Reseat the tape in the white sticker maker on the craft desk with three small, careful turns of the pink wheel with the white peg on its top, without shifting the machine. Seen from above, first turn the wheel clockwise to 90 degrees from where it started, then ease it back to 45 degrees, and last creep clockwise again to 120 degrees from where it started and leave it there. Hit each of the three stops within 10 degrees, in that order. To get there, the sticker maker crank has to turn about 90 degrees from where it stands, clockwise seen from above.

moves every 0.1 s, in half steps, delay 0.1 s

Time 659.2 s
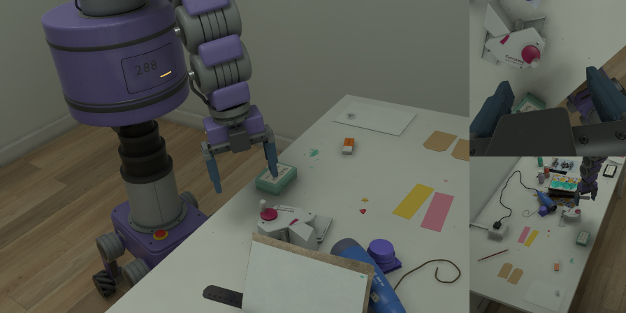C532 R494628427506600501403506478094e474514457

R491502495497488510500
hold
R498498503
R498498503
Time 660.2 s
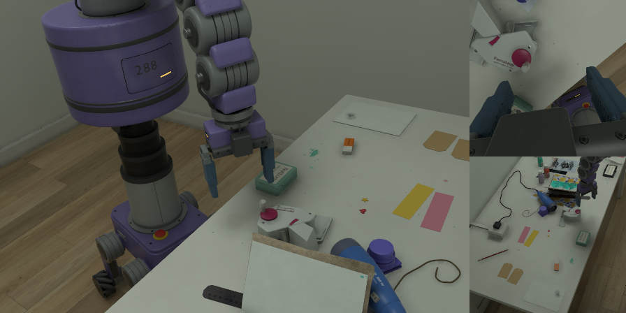C532 R493628426500600500404500471094e476516457

hold
hold
R516504504
R533510507
R538514510
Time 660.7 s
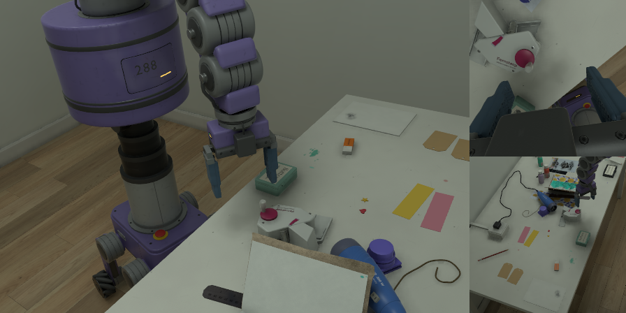C532 R495629426500600500404500471094e476517457

R535512511
R522504506500500500500
hold
hold
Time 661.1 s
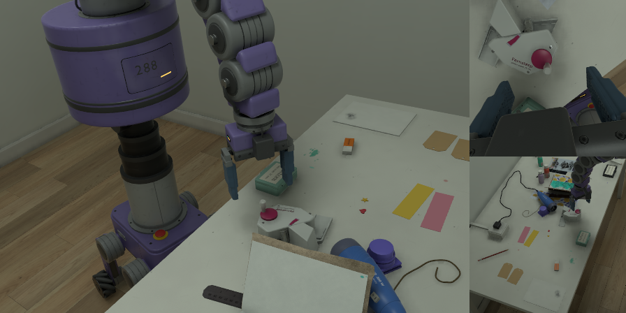C532 R501632427500600500404500471094e481521458

R500496500
R500500500500500500460
R500510500500500500460
R499520502500500500460
R499526502500500500460
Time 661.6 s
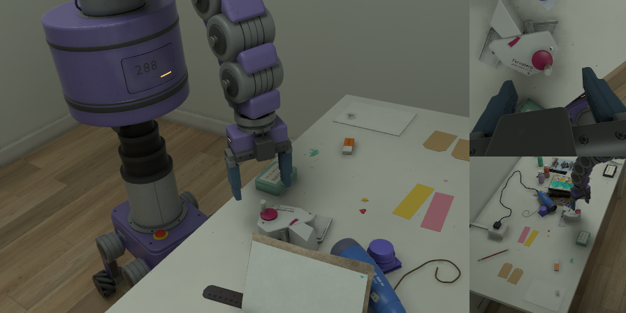C532 R501633427500600500404500471080e481522457

R498528503498500499460
R496528502498500499462
R496524502500500500466
R499516502
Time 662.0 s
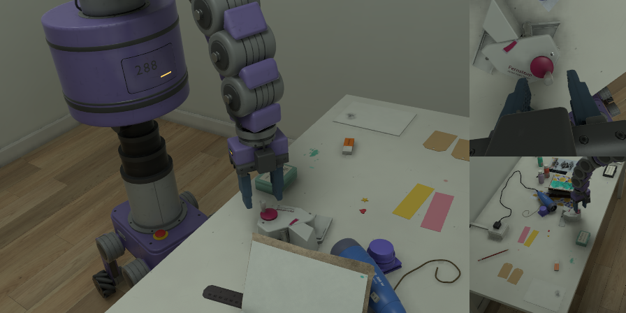C532 R501640427500600500404500471044e480527456

R499510502
hold
hold
R499496502500500500489
